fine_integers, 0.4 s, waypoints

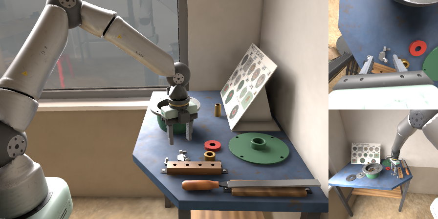R 353 -392 74, 0 0 -100, 45 -89 0, 56. Camera -461 -428 553, 91 9 -41, 8 -100 -5
35294,-39186,7445,-30529,-7248,37,5562

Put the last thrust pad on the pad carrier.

33313,-39456,4797,-30993,-5440,49,5562
